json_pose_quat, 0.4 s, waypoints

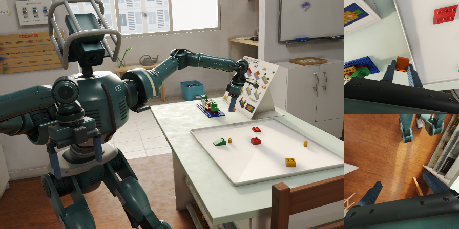R 343 -237 182, 0 0 -100, 0 100 0, 110. L 192 656 87, -21 -11 -97, 44 -90 0, 31. Base. Camera 1091 -579 558, -70 65 -31, 69 72 -7
{"right": {"position": [0.343, -0.237, 0.182], "rotation": [0.000, 0.000, -1.000, 0.000], "gripper": 0.110}, "left": {"position": [0.192, 0.656, 0.087], "rotation": [0.029, 0.967, 0.226, -0.115], "gripper": 0.031}, "base": [0.000, 0.000, 0.000]}

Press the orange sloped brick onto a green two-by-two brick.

{"right": {"position": [0.342, -0.237, 0.182]}, "left": {"position": [0.057, 0.728, 0.105], "rotation": [0.001, 0.992, 0.018, -0.121], "gripper": 0.001}}
